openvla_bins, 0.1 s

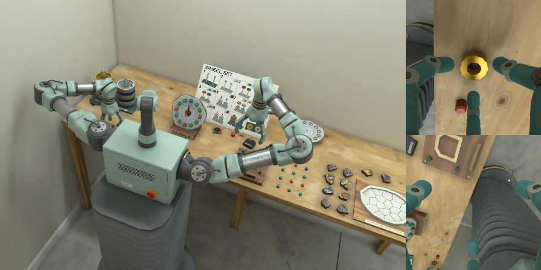R 211 -14 1612, -10 71 70, -50 57 -65, 110, tips 0 -63 147, 54 31 147, -54 31 147. L -477 -61 1953, -9 71 70, -33 -68 65, 54, tips 0 35 146, 30 -18 147, -30 -17 147. Base. Camera 1409, 10 -71 -70

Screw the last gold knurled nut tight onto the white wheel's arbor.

128 128 128 128 128 128 197 128 128 128 128 128 128 128 128 128 128 131 130 128 128 128 97 128 128 128 128 128 128 128 128 128 128 128 128
